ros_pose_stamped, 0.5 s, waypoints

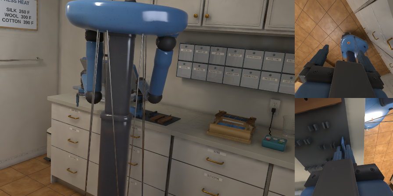R 461 -27 55, 0 0 -100, -92 40 0, 16. L 300 343 92, 0 0 -100, 26 -97 0, 94. Base. Camera -1530 -348 591, 97 13 -21, 15 -99 9
right_pose: {position: {x: 0.4611, y: -0.0269, z: 0.0546}, orientation: {x: 0.546, y: -0.837, z: 0.000, w: 0.002}}
right_gripper: {position: 0.0162}
left_pose: {position: {x: 0.3000, y: 0.3426, z: 0.0916}, orientation: {x: 0.991, y: 0.131, z: 0.000, w: 0.000}}
left_gripper: {position: 0.0940}
base: {forward: 0.0000, left: 0.0000, turn_left: 0.000}

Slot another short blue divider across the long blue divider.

right_pose: {position: {x: 0.4605, y: -0.0263, z: 0.0493}, orientation: {x: 0.546, y: -0.837, z: 0.000, w: 0.002}}
right_gripper: {position: 0.0002}
left_pose: {position: {x: 0.3001, y: 0.3426, z: 0.0915}, orientation: {x: 0.991, y: 0.131, z: 0.000, w: 0.000}}
base: {forward: 0.0001, left: -0.0003, turn_left: 0.000}
